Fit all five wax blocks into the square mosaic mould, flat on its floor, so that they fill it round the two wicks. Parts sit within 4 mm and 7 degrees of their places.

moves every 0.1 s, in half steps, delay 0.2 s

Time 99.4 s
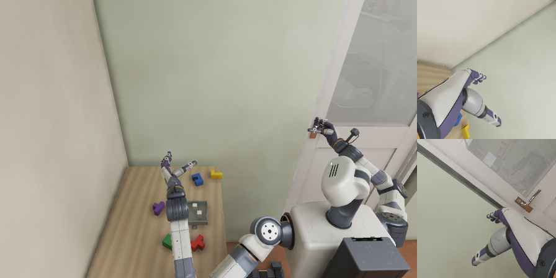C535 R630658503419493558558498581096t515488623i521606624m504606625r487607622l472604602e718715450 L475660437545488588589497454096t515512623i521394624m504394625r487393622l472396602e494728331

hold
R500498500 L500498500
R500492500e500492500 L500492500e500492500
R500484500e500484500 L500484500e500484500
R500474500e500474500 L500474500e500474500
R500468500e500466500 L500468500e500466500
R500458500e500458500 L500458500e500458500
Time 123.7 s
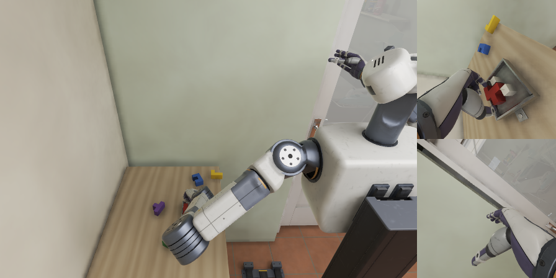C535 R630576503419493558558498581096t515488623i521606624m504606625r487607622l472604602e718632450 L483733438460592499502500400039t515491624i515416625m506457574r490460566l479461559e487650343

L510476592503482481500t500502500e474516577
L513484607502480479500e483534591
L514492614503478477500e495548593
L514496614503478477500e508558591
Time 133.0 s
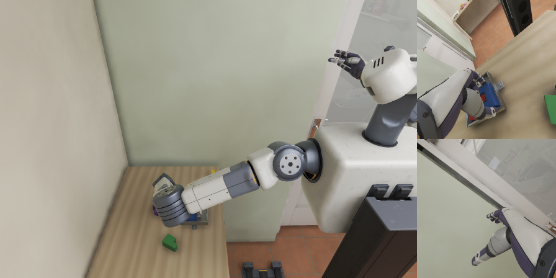C535 R630576503419493558558498581096t515488623i521606624m504606625r487607622l472604602e718632450 L482738429499600503400499497040t515491624i515416625m506455563r490458556l478458551e477646367

Lt500502500i500498500
Lt500504500i500496500
Lt500504500i500496500
hold
Lt500502500i500498500m500501505r500502503l500501501
Lm500501506r500502506l501502505
Lm500500506r500500505l500502504
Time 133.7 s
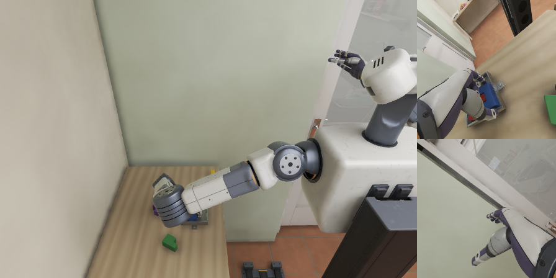C535 R630576503419493558558498581096t515488623i521606624m504606625r487607622l472604602e718632450 L482739429499600503400499498046t515495624i515412625m506455563r490458556l478458551e477646367

L500498500m500500506r500500503l501502504
L500496500m500500506r500500502l500501504
L500490500r500500502l501500504
L500482500r500500502
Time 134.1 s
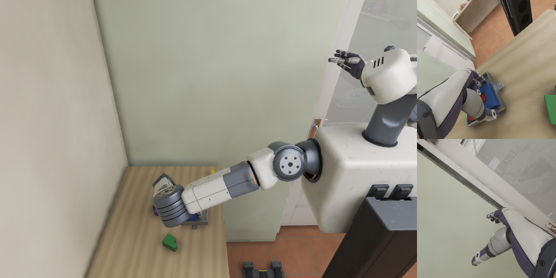C535 R630576503419493558558498581096t515488623i521606624m504606625r487607622l472604602e718632450 L482739429499600503400499498048t515496624i515410625m506456570r490459561l478461555e477646367

L500472500r500500502e489472499
L503466506t500504500i500496500r500500502e488468501
L508462518503500499500r500500502e490474506
L517466536505500498500e495488509
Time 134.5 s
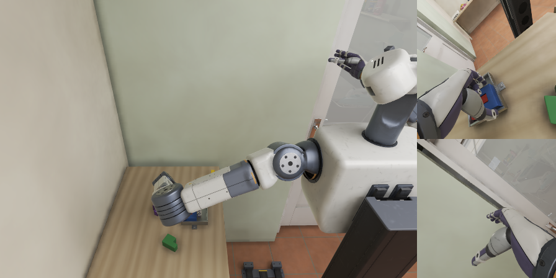C535 R630576503419493558558498581096t515488623i521606624m504606625r487607622l472604602e718632450 L482736429499600503400499497048t515496624i515410625m506456574r490460564l479461559e476643366

L526472557510500499500e498500517
L535480578513500500500
L542486595515502501500
L547494603516502500500
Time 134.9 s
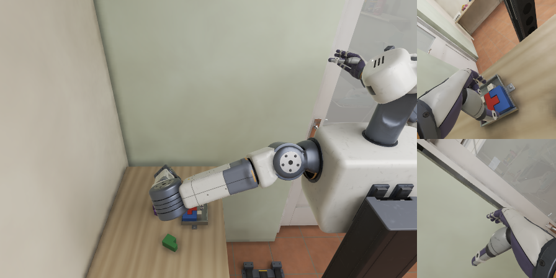C535 R630576503419493558558498581096t515488623i521606624m504606625r487607622l472604602e718632450 L485729435500600506400500497053t515500624i515407625m506456574r490460566l479461559e474640368

L548498605516502500500
L548500605518502501500
L546500604518502501500
L547500603518502501500
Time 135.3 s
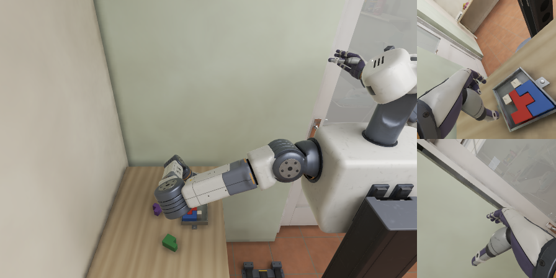C535 R630576503419493558558498581096t515488623i521606624m504606625r487607622l472604602e718632450 L493727452500599515400500498053t515500624i515407625m506456574r490460566l479461559e477649376

L547500603518500501500
L547504603518500501500
L548508605519502499500
L545516602516502500500
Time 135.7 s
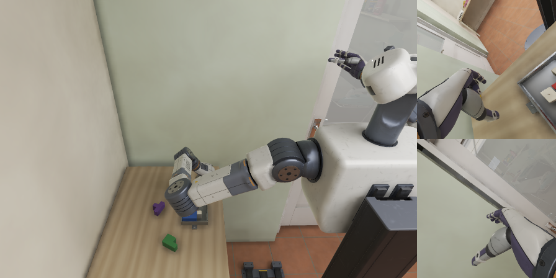C535 R630576503419493558558498581096t515488623i521606624m504606625r487607622l472604602e718632450 L503727474499596527400499500053t515500624i515407625m506456574r490460566l479461559e483660387

L542522595516502500500
L536526581513500500500
L529522561512500499500
L518516539509500500500
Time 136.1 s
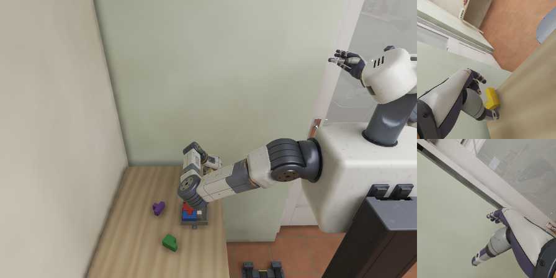C535 R630576503419493558558498581096t515488623i521606624m504606625r487607622l472604602e718632450 L512730494500593537400500501053t515500624i515407625m506456574r490460566l479461559e492668401

L508510518
hold
hold
L500500500
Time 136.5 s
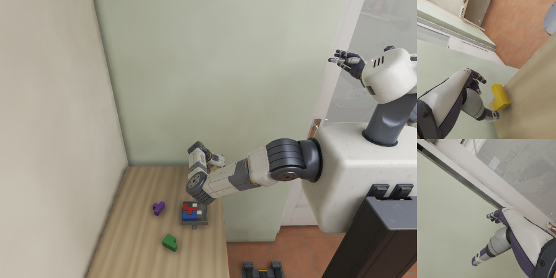C535 R630576504419493558558498581096t515488623i521606624m504606625r487607622l472604602e718632450 L516733503501591542400500501053t515500624i515407625m506456574r490460566l479461559e497671408

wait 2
L500516500
L498532499
L500538500
L499530502t500499500i500501500
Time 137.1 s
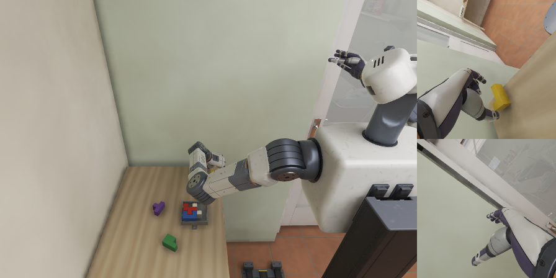C535 R630576503419493558558498581096t515488623i521606624m504606625r487607622l472604602e718632450 L516734503500591542400500501053t515500624i515407625m506456574r490460566l479461559e498671408

L499520502t500493501i500507501m500500499r500500499
L500514500t500499500i500501500m500500501r500500501
Lt500492500i500508500m500500499r500500499l500500499
L500504500t500502500i500498500m500500501r500500501l500500501
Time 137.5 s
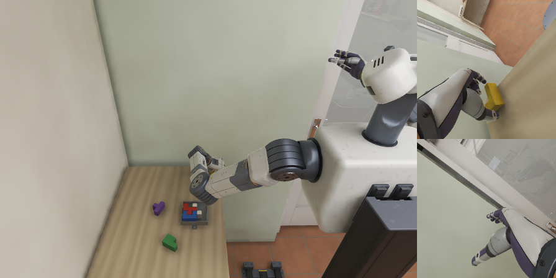C535 R630576504419493558558498581096t515488623i521606624m504606625r487607622l472604602e718632450 L516740503501591542400500501051t515498625i515408626m506456574r490460566l479461559e500673410

Lt500493500i500508500m500500499r500500499l500500499
Lt500497500i500503500m500500501r500500501l500500501
Lt500498499i500502499
Li500501500
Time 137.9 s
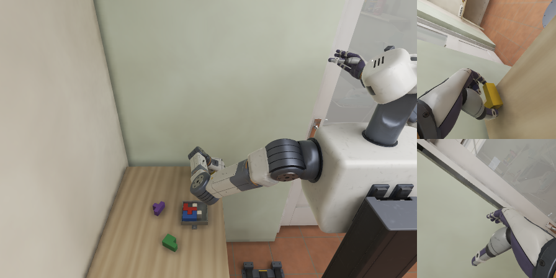C535 R630576503419493558558498581096t515488623i521606624m504606625r487607622l472604602e718632450 L516741503501591542400500501046t515495625i515412626m506456574r490460566l479461559e501673410

Lt500491500i500510500m500500498r500500498l501500498
Lt500482499i501518499m500500497r500500497
Lt501479499i502520498m500500497l501500497
L500494500t501477498i502522497m500500497r500500497l501500497
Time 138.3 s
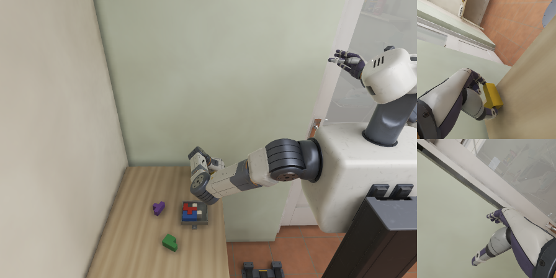C535 R630576503419493558558498581096t515488623i521606624m504606625r487607622l472604602e718632450 L516741503501591542400500501041t515492624i515416626m506456573r490460565l479461559e501673410

L500486500m500500497r500500497
L500474500t501478497m500500497l500500498
L501462498t502478497i502522497m500500497r500500497l500500498
L500452496500498500500e474482486
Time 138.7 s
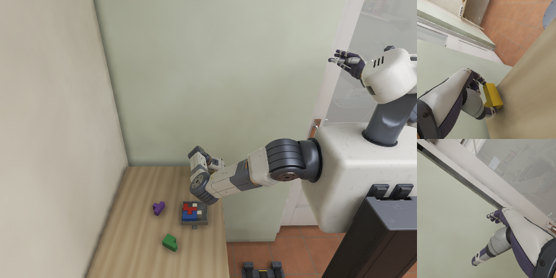C535 R630576504419493558558498581096t515488623i521606624m504606625r487607622l472604602e718632450 L516740503500591542400500501039t515491625i515417626m506456570r490460562l479461556e501673410

L497444489500494500500m500500497r500499497l500499498
L494448477500486500500
L492456464500476500500m500500497r500499498l500499498
L491468450500468500500
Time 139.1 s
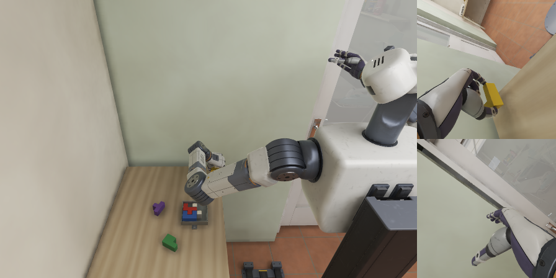C535 R630576504419493558558498581096t515488623i521606624m504606625r487607622l472604602e718632450 L515731502499591542400500498039t516491625i516417626m506456566r490460559l479460553e496670407

L488478441500462500500
L489490437500458500500m500499498r500499499l500499499
L489496437500456500500
L489500437500456500500
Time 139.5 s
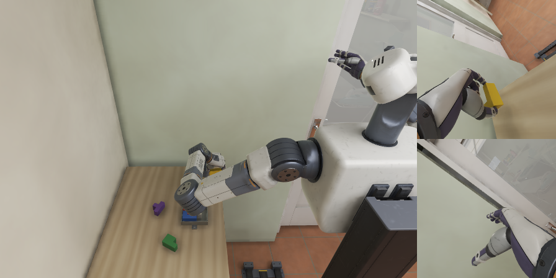C535 R630576503419493558558498581096t515488623i521606624m504606625r487607622l472604602e718632450 L513725493490591541403499477039t516491625i516417626m506456564r490459557l478459552e489667393

L488500439500458500500r499499499
L489500437500458500500
L490500438500458500500
L490500438500456500500
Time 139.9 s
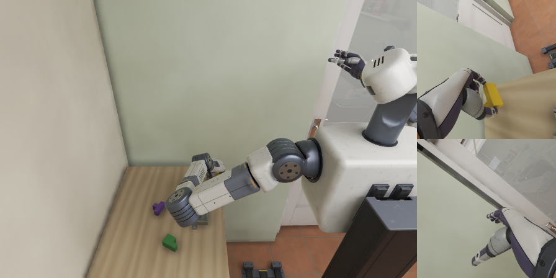C535 R630576503419493558558498581096t515488623i521606624m504606625r487607622l472604602e718632450 L511725482480591537411499454040t516491625i516417626m506455562r490458556l478458551e483661378

L489500440500456500500e538532416
L488500439500456500500e558546413
L486500438501456503500
L485500440501456503500
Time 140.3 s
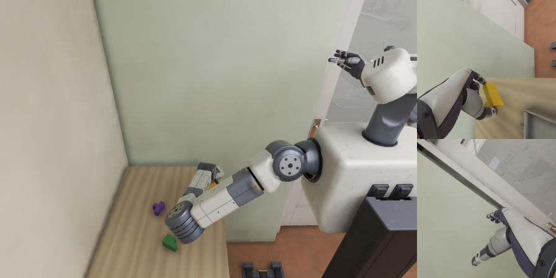C535 R630576503419493558558498581096t515488623i521606624m504606625r487607622l472604602e718632450 L508725469470591529430500429040t516491625i516417626m506455562r490458556l478458551e485660364

L486502438499456502500
L486500438499458502500
L486500438499458502500
L487502441501458503500
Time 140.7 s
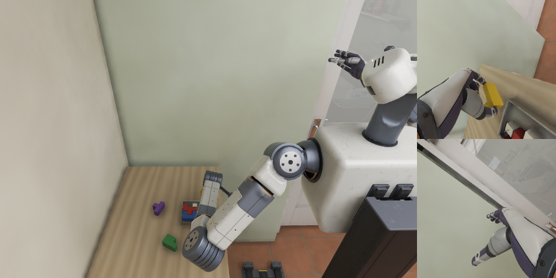C535 R630576503419493558558498581096t515488623i521606624m504606625r487607622l472604602e718632450 L505725457462590520453499412040t516491625i516417626m506455562r490458556l478458551e499669348

L487504441502456501500
L486506442502458501500
L487508443500460500500
L489510453499468502500
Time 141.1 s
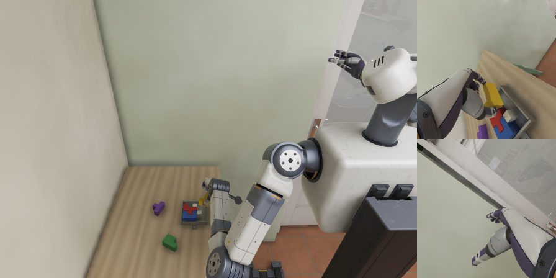C535 R630576503419493558558498581096t515488623i521606624m504606625r487607622l472604602e718632450 L502725445457590509479500402040t516491625i516417626m506455562r490458556l478458551e516675337

L492510464499474502500
L494508478499484502500
L497506489500492500500
L499502497500496500500
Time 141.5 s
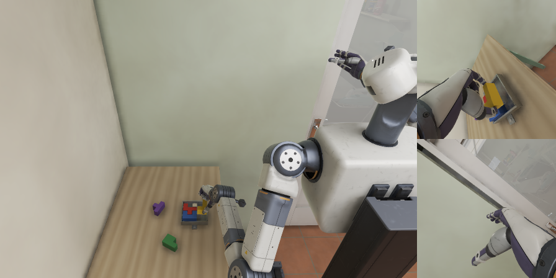C535 R630576503419493558558498581096t515488623i521606624m504606625r487607622l472604602e718632450 L499727436456590500500500400040t516491625i516417626m506455562r490458556l478458551e531679331

hold
hold
hold
L501506498
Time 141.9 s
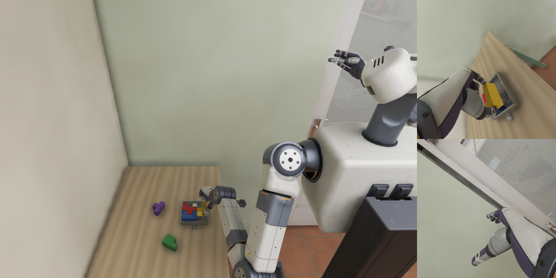C535 R630576503419493558558498581096t515488623i521606624m504606625r487607622l472604602e718632450 L499727435456590499503500400040t516491625i516417626m506455562r490458556l478458551e534679331

L499512497
L499518497
L500516500502500501500
L500516500
L500516500
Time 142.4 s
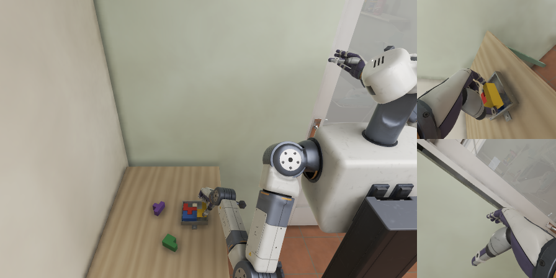C535 R630576503419493558558498581096t515488623i521606624m504606625r487607622l472604602e718632450 L499729435456590499503500400040t516491625i516417626m506455562r490458556l478458551e534679331

L500520500
L502522501
L500526500
L500526500e495500502
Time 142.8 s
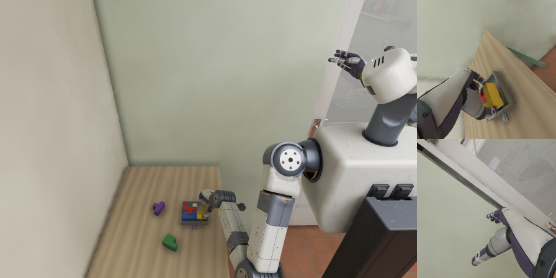C535 R630576503419493558558498581096t515488623i521606624m504606625r487607622l472604602e718632450 L499732435456590499503501400040t516491625i516417626m506455562r490458556l478458551e536680331

L498522499e484496500
L498518499e482496499
L498512499e488498501
L500508500
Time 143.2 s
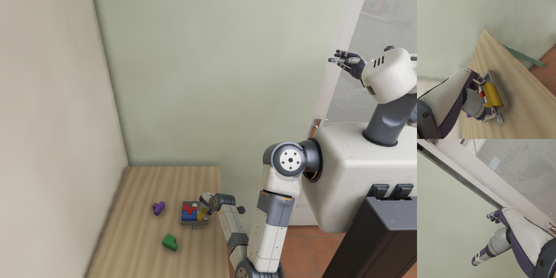C535 R630576503419493558558498581096t515488623i521606624m504606625r487607622l472604602e718632450 L499737435456590499503501400040t516491625i516417626m506455562r490458556l478458551e535680331

L500504500
hold
hold
hold
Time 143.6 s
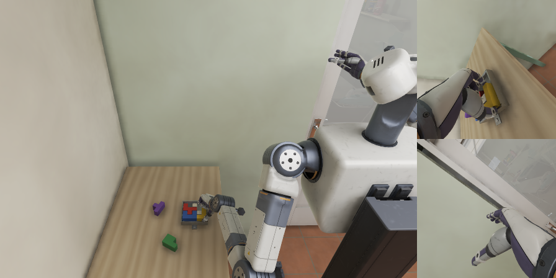C535 R630576503419493558558498581096t515488623i521606624m504606625r487607622l472604602e718632450 L499739435455590499503501400040t515491624i516417626m506455562r490458556l478458551e534680332

Lt502483498i501517498
Lt500494500i500506500
Lt500501500i500499500
Lt500503500i500497500
L500500500t500505500i500495500
hold
Lm500500502r500501501l500501501
Lm500501506r501503503l500500503
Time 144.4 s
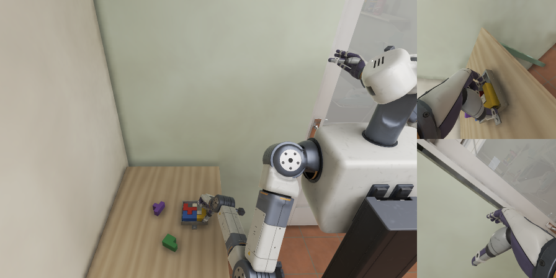C535 R630576503419493558558498581096t515488623i521606624m504606625r487607622l472604602e718632450 L499739435456590499503500400044t515494624i515413626m506455562r490458556l478458551e534680332

Lm500502507r500502506l500501504
Lm500501507l501503504
Lm500500506r500500503l501502505
L500494500r500500502
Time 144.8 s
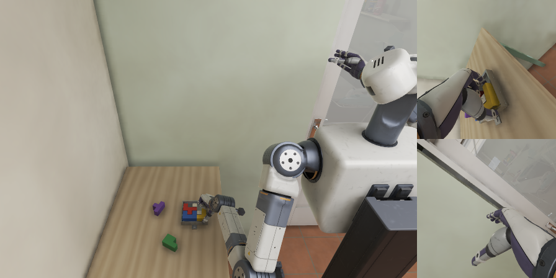C535 R630576503419493558558498581096t515488623i521606624m504606625r487607622l472604602e718632450 L499739435456590499503500400048t515496624i515411626m506457567r490460559l478459554e534680332

L500486500r500500502
L500476500m500500501r500500502l500500502
L500470500m500500501r500500502
L500478500r500500502e518506501
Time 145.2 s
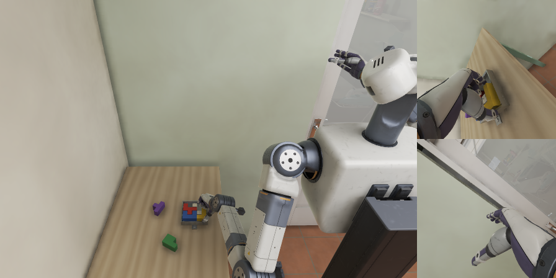C535 R630576503419493558558498581096t515488623i521606624m504606625r487607622l472604602e718632450 L499738435456590499503501400048t515496624i515411626m506457573r490460563l479461558e534680331

Le545518509
Le567526515
L500498500t500502500i500498500e567526520
L493490501500502500500t500504500i500496500e530514512
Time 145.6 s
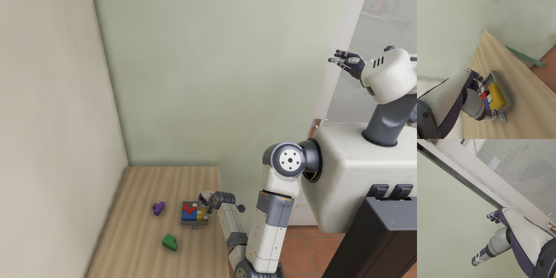C535 R630576503419493558558498581096t515488623i521606624m504606625r487607622l472604602e718632450 L499734435456590499503501400048t515496624i515411626m506457574r490460565l478461560e537681331

L482476504500504500500i500496500e483498502
L458470507500510500500e430482494
L436472509498516499500
L414480513498520499500
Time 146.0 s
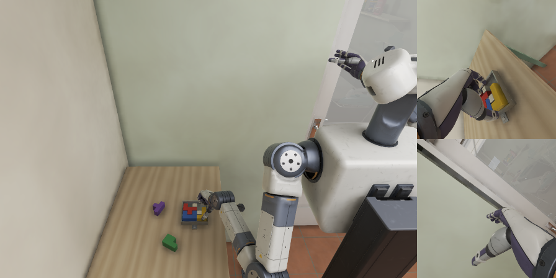C535 R631576504419493558558498581096t515488623i521606624m504606625r487607622l472604602e718632450 L498732435456590500502501400052t515499624i515407626m506457574r490460566l478461560e543683333

L403486516499522497500
L397494517499524497500
L396498516501524498500
L396502516500524500500
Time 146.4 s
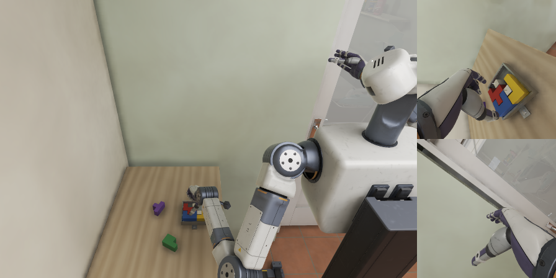C535 R630576503419493558558498581096t515488623i521606624m504606625r487607622l472604602e718632450 L486728437456590503492500400054t515500624i515406626m506457574r490460566l478461560e521676333

L396508516501524498500e383408539
L399514518499524497500e392408553
L403522516499522497500e412426562
L418524513500518500500e446462555
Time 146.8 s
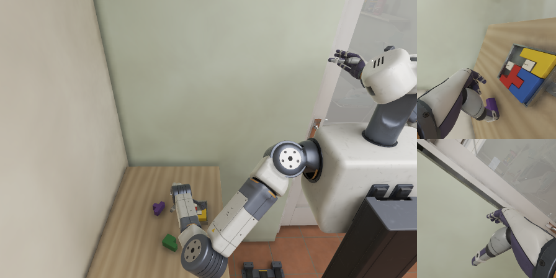C535 R630576503419493558558498581096t515488623i521606624m504606625r487607622l472604602e718632450 L464728441459590511474500403054t515500624i515406626m506457574r490460566l478461560e497660338

L438522510500514500500
L465516506500510500500
L483508502
L496504500
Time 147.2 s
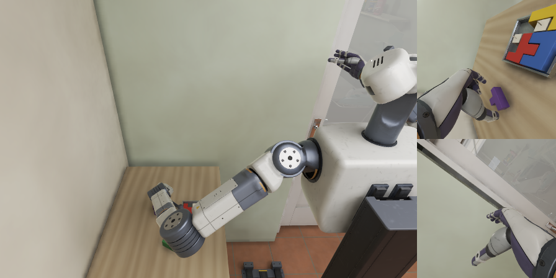C535 R630576504419493558558498581096t515488623i521606624m504606625r487607622l472604602e718632450 L448732444461591516462499407054t515500624i515406626m506457574r490460566l478461560e485651349

hold
hold
L502504501
L500516500501500498500
L498532499
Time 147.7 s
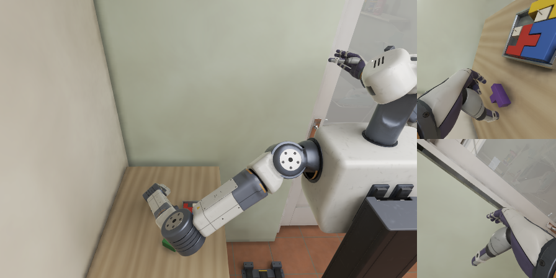C535 R630576503419493558558498581096t515488623i521606624m504606625r487607622l472604602e718632450 L445733444461591516460499408054t515500624i515406626m506457574r490460566l478461560e485653350

L498536499
L500530500502502501500t500497500i500503500
L500520500t500495501i500504501l501500499
L500514500t500498500i500502500l501500500
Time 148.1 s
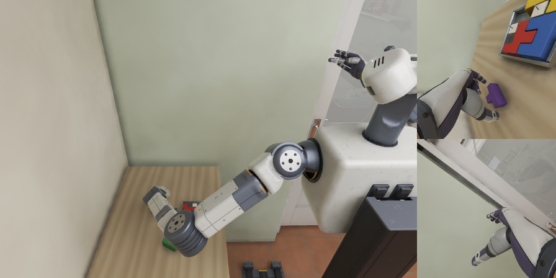C535 R630576503419493558558498581096t515488623i521606624m504606625r487607622l472604602e718632450 L445738444462591517460500408054t515500624i515406626m506457574r490460566l478461560e487657352

Lt501494500i500505500m500500499l501500499
Lt501486500i501513500m500500497r500500498l500500498
L500500500t500501499i500499499m500500501r500500501l500500501
Lt500498500i500502500m500500501r500499500l500500501
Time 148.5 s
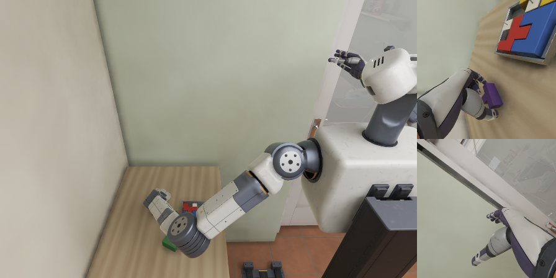C535 R630576503419493558558498581096t515488623i521606624m504606625r487607622l472604602e718632450 L445741444462591518459501409047t515496625i515410626m506457574r490460566l479461559e489660353

Lt500490499i500510499m500500499r500499498l500499499
Lt501478498i501522498m500500497r500500497l501500497
Lt501478498i501521498m500500497r500500497l501500497
L500496500t501477497i502522497m500500497r500500497l501500498
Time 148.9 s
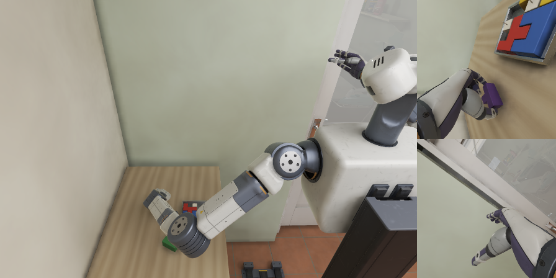C535 R630576503419493558558498581096t515488623i521606624m504606625r487607622l472604602e718632450 L445741444462591518459501409041t515491625i515415626m506457574r490460565l479461559e489660353

L500488500t501477497i502522497m500500497r500500497l500500498
L500474500m500500497l500500498
L500460500m500500497r500500497l500500498e482464488
L500450500500496500500
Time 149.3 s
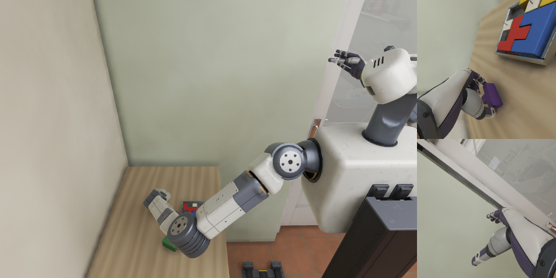C535 R630576503419493558558498581096t515488623i521606624m504606625r487607622l472604602e718632450 L445740444462591518459501409039t515490624i515416626m506457569r490460561l479461556e489660352

L504446502500492500500m500500497r500499497l500499498
L511448501498484499500e480448482
L519456503498476499500e492466482
L524468506498468499500m500499498r500499499l500499498e511502479
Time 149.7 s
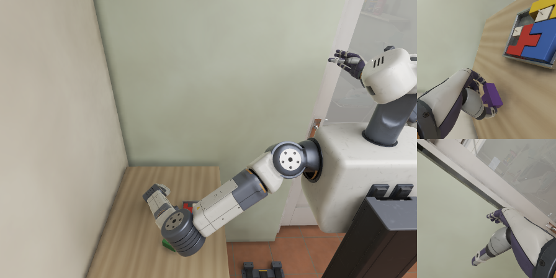C535 R630576503419493558558498581096t515488623i521606624m504606625r487607622l472604602e718632450 L445732444461591517461501408039t515490624i515416626m506456566r490460558l479460553e485652349

L527480508500462500500e534544480
L527490508500458500500
L525494509500456500500t502477497m500499499r499499499
L525498509500456500500
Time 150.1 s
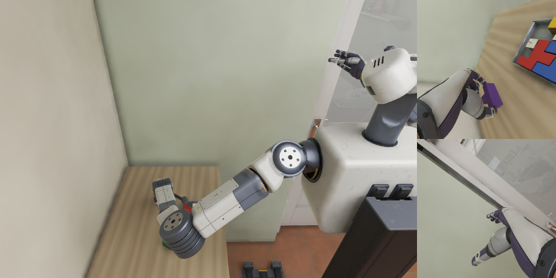C535 R630576503419493558558498581096t515488623i521606624m504606625r487607622l472604602e718632450 L449725445459591509479500402039t515490624i515416626m506456564r490459557l478459551e486651346

L525500509499456502500
L527500510499458502500
L527500508499458502500
L526500507500458500500
